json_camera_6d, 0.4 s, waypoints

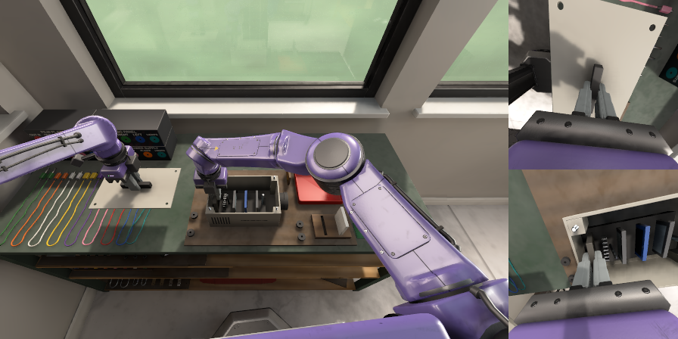R -131 86 731, 0 62 79, 100 0 0, 9. L -366 45 663, 0 62 78, -1 -78 62, 13. Base. Head -6 52. Camera 727, 0 -62 -78
{"right": {"position": [-0.131, 0.086, 0.731], "rotation": [-0.002, -0.786, 0.618, 1.000, -0.002, 0.000], "gripper": 0.009}, "left": {"position": [-0.366, 0.045, 0.663], "rotation": [-1.000, 0.005, -0.004, -0.007, -0.784, 0.621], "gripper": 0.013}, "base": [0.000, 0.000, 0.000], "head": [-0.100, 0.900]}

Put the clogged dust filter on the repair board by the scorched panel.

{"right": {"position": [-0.131, 0.074, 0.715], "rotation": [-0.002, -0.785, 0.620, 1.000, 0.000, 0.002], "gripper": 0.006}, "left": {"position": [-0.366, 0.045, 0.662], "rotation": [-1.000, 0.005, -0.004, -0.007, -0.784, 0.621], "gripper": 0.007}, "base": [0.000, 0.000, 0.000], "head": [-0.099, 0.900]}
